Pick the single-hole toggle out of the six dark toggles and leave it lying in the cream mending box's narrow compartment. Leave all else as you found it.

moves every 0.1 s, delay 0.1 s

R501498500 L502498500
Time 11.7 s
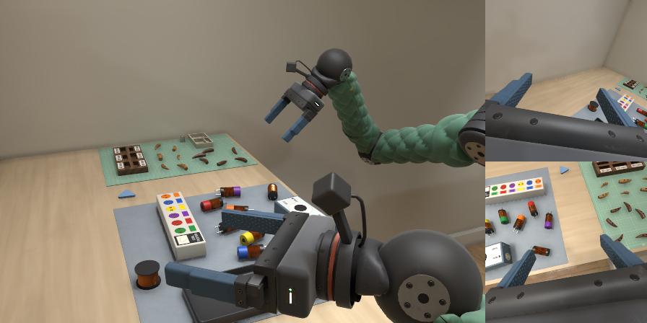C522 R522584518433573487468488594110e617626600 L488561347409507540540502592110e631623271

R498498503
R494499508500501499500
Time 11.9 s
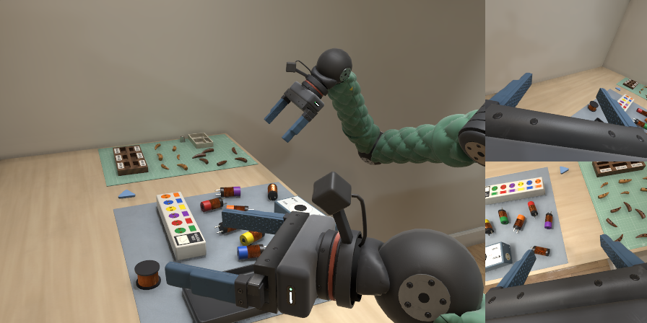C522 R522584518433573487468488594110e617626600 L488561347409507540540502592110e631623271

R486500517500501497500 L501499499
R477501527499502495500
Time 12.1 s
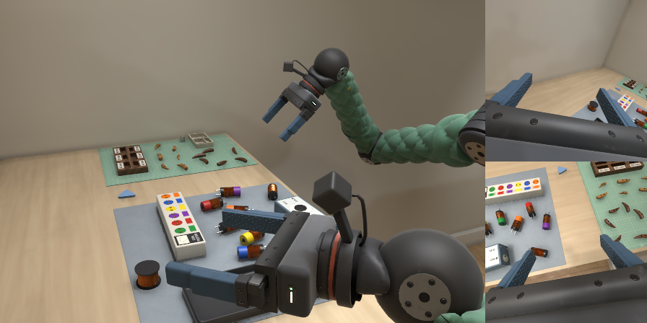C522 R519584521435575487469489594110e617625600 L488561347409507540540502592110e631623271

R470503534499503494500e496492503
R468505537499503494480e496490503
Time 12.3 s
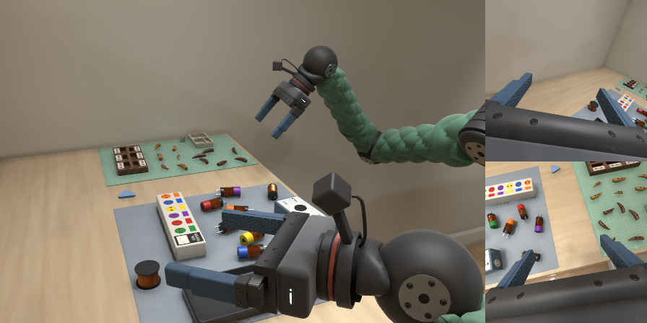C522 R512585528438577488470491595110e616624601 L488561347409507540540502592110e631623271

R467507538500503494500e494489503
R468508538500503494460e493489503
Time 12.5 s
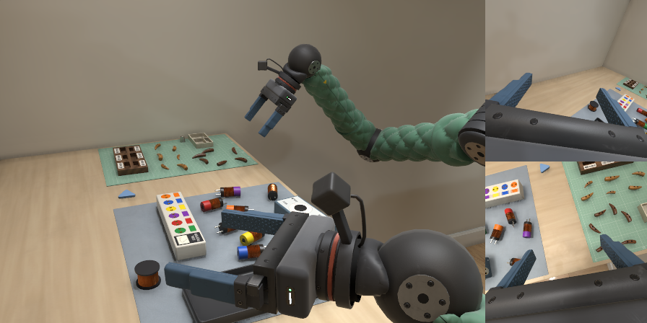C522 R505587536441580488471493596097e615622601 L488561347409507540540502592110e631623271

R468510537499503494471e493489503
R468511537499503494473e491489502
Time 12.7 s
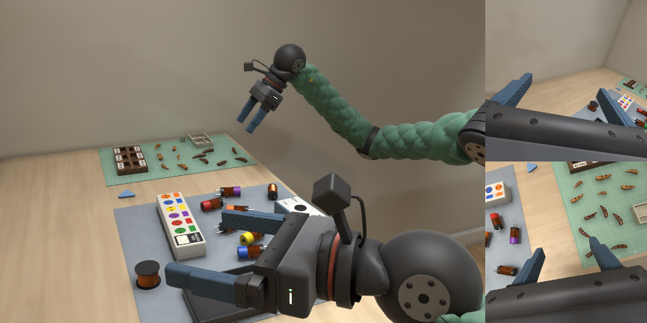C522 R498590544445583489473495596068e614620602 L488561347409507540540502592110e631623271

R468514537500503495500e491488502
R469515535500503495493e490487502
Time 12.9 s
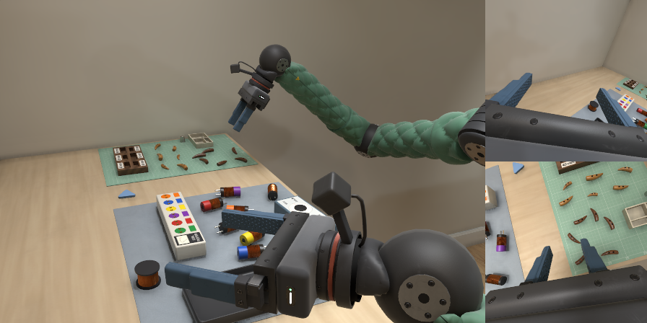C522 R491593552448585489475497597049e612618602 L488561347409507540540502592110e631623271

R472516532500503495500e490487502
R477515528500503495500
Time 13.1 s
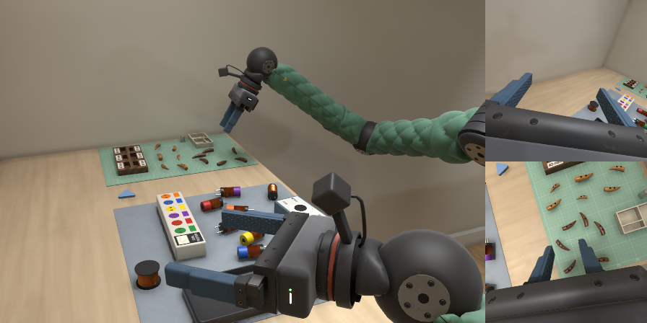C522 R485597558452587490476498597042e611616602 L488561347409507540540502592110e631623271

R482514523500502496500
R485512518500502497500
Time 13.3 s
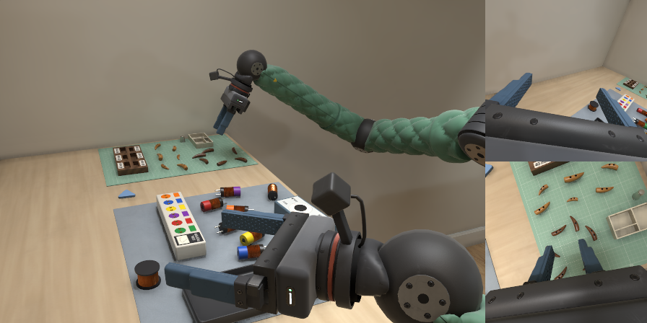C522 R480600564455589490478499597042e609615602 L488561347409507540540502592110e631623271

R491508512
R495505507500501499500
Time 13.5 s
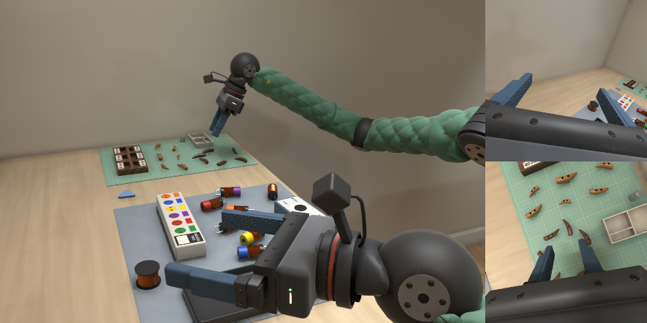C522 R478603566456589491479500598042e608614602 L488561347409507540540502592110e631623271

R498501503
hold
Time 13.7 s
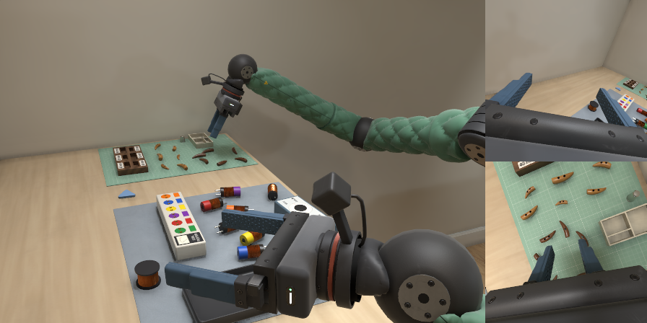C522 R477603567457590491479500598042e608614602 L488561347409507540540502592110e631623271

R501498500
hold
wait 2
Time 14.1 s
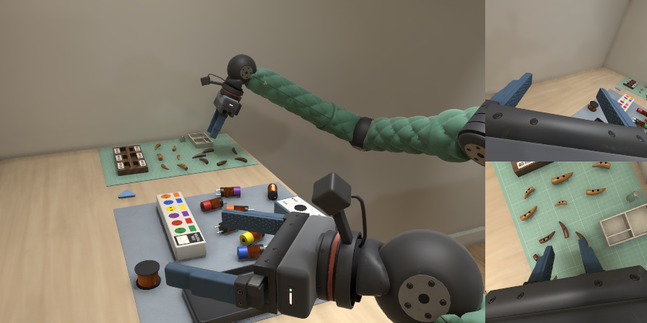C522 R477603567457590491479500598042e608614602 L488561347409507540540502592110e631623271

hold
R502496499
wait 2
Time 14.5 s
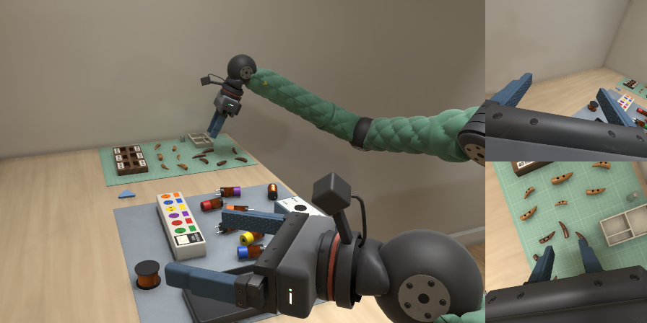C522 R477603567457590491479500598042e608614602 L488561347409507540540502592110e631623271

R502498500
hold
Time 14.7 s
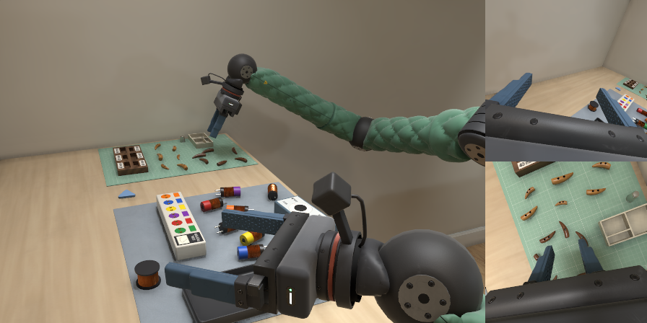C522 R477603567457590491479500598042e608614602 L488561347409507540540502592110e631623271

R501498500500500500477
R498502499
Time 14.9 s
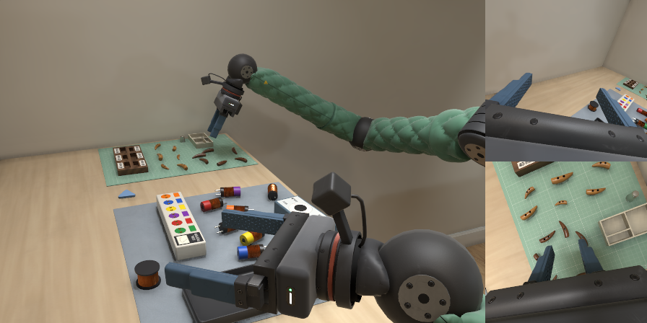C522 R477603567457590491479500598042e608614602 L488561347409507540540502592110e631623271

R495506498500500500476
R491513498
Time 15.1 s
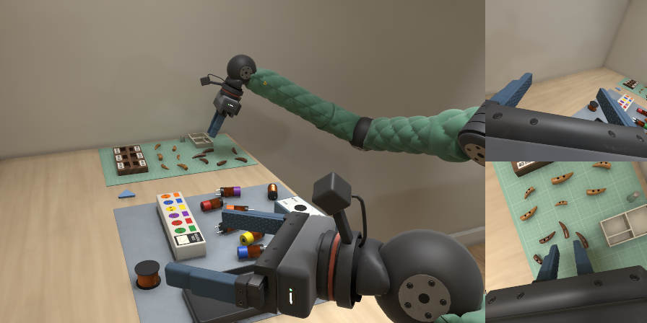C522 R476605567457590491479500598018e608613602 L488561347409507540540502592110e631623271

R488519497
R489521497
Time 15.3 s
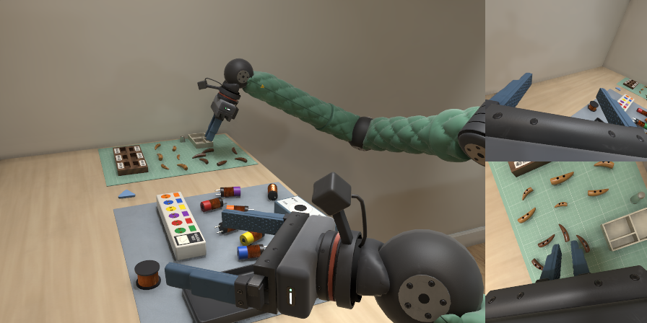C522 R473609567457590491479500598018e607613602 L488561347409507540540502592110e631623271

R491520497
R494517498e499496501
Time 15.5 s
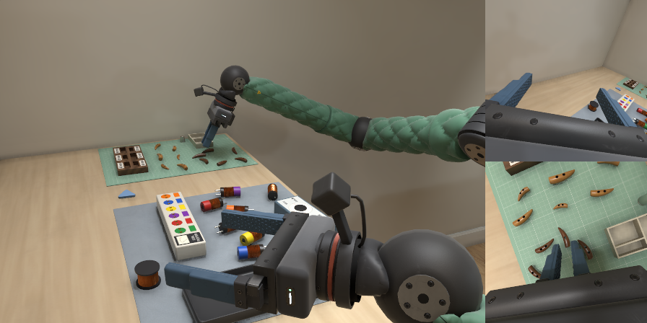C522 R471614566457590491479500598018e607613602 L488561347409507540540502592110e631623271

R496514499
R498508499
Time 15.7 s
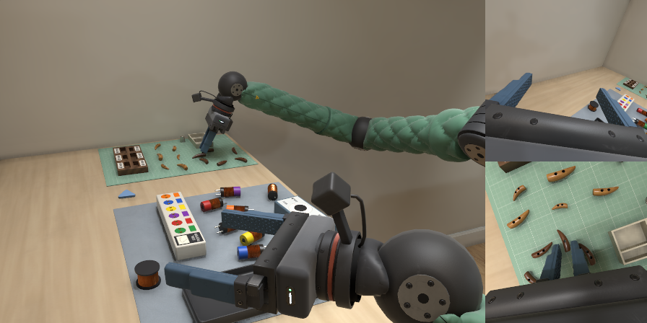C522 R470617566457590491479500598018e607613602 L488561347409507540540502592110e631623271

R499504499
hold
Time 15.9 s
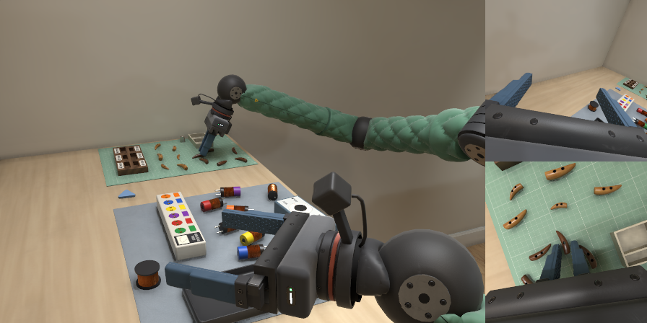C522 R469619566457590491479500598018e607613602 L488561347409507540540502592110e631623271

R501499500
R501498500500500501490
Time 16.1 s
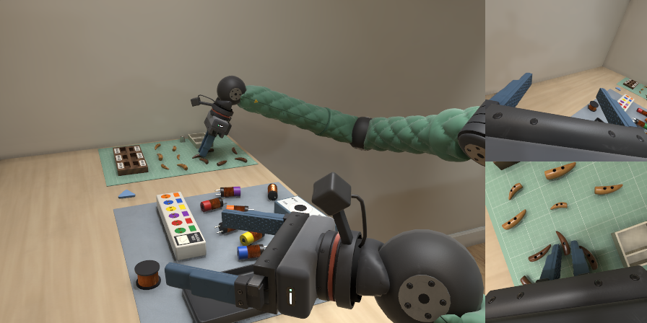C522 R469619566457590491479500598018e607613602 L488561347409507540540502592110e631623271

hold
R502498499500500500500
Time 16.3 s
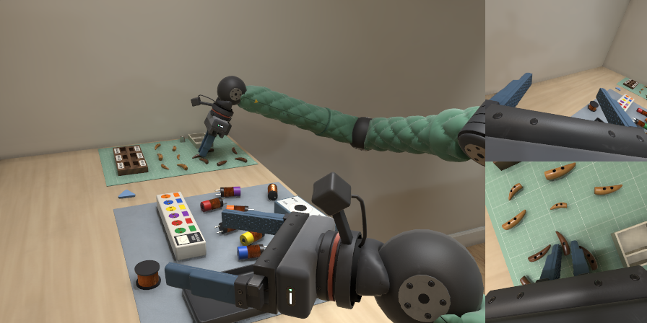C522 R469619566456589491479500598012e608614602 L488561347409507540540502592110e631623271

hold
hold
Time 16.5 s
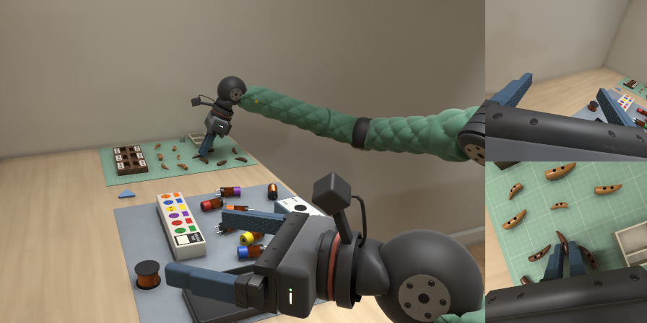C522 R469619566457590491479500598011e608613602 L488561347409507540540502592110e631623271

R501498500500500500496
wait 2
R501491500500500500504
R501485500500501500500
